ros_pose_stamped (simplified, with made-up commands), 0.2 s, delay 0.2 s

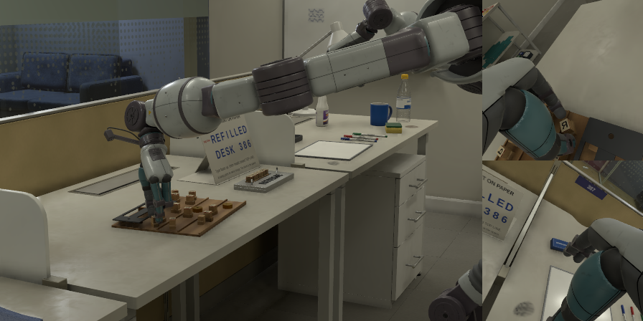R 648 -248 287, 0 0 -100, 100 0 0, 119, tips 21 -14 152, 30 130 154, 6 130 155. L 656 664 39, 0 0 -100, 89 -46 0, 14, tips 21 -34 153, 23 -83 155, 9 -54 93. Base. Camera -602 2032 555, 58 -79 -20, -81 -59 0
right_pose: {position: {x: 0.6477, y: -0.2484, z: 0.2874}, orientation: {x: -0.707, y: -0.707, z: 0.000, w: 0.000}}
right_gripper: {position: 0.1190}
right_thumb: {thumb_x: 0.0213, thumb_y: -0.0136, thumb_z: 0.1519}
right_index: {index_x: 0.0300, index_y: 0.1296, index_z: 0.1536}
right_middle: {middle_x: 0.0057, middle_y: 0.1303, middle_z: 0.1545}
left_pose: {position: {x: 0.6560, y: 0.6644, z: 0.0389}, orientation: {x: -0.855, y: -0.519, z: -0.001, w: 0.000}}
left_gripper: {position: 0.0145}
left_thumb: {thumb_x: 0.0215, thumb_y: -0.0338, thumb_z: 0.1532}
left_index: {index_x: 0.0227, index_y: -0.0830, index_z: 0.1552}
left_middle: {middle_x: 0.0087, middle_y: -0.0542, middle_z: 0.0925}
base: {forward: 0.0000, left: 0.0000, turn_left: 0.000}

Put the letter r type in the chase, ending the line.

right_pose: {position: {x: 0.6474, y: -0.2485, z: 0.2877}, orientation: {x: -0.707, y: -0.707, z: 0.000, w: 0.000}}
right_index: {index_x: 0.0300, index_y: 0.1295, index_z: 0.1536}
left_pose: {position: {x: 0.6562, y: 0.6644, z: 0.0363}, orientation: {x: -0.855, y: -0.519, z: -0.002, w: 0.000}}
left_gripper: {position: 0.0087}
left_thumb: {thumb_x: 0.0215, thumb_y: -0.0388, thumb_z: 0.1532}
left_index: {index_x: 0.0237, index_y: -0.0770, index_z: 0.1552}
left_middle: {middle_x: 0.0087, middle_y: -0.0541, middle_z: 0.0923}
base: {forward: 0.0000, left: 0.0001, turn_left: 0.000}
